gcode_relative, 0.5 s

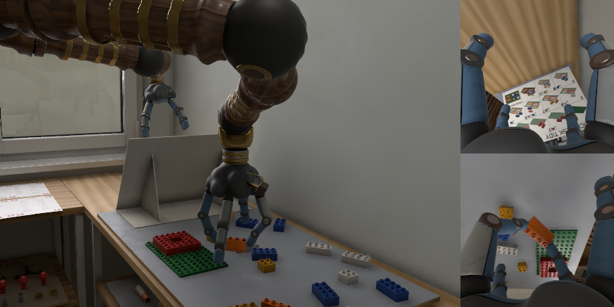R 555 -235 98, 1 0 -100, -70 72 0, 57, tips 0 -38 178, 128 0 171, 0 39 178, -127 0 171. L 725 555 253, 10 -23 -97, 92 38 0, 195, tips 0 110 179, 110 0 179, 0 -110 179, -110 0 179. Base. Camera 33 -1056 469, 52 84 -18, 85 -52 2

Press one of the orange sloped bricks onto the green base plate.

T1 G91 G1 X-62.0 Y59.1 Z-5.1 A0.1 B-0.1 C-32.9 S41.7
T1 M100 (index) -4.1 0.0 2.5
T1 M100 (ring) 3.9 0.0 2.3
T2 G91 G1 X0.0 Y0.4 Z-0.2
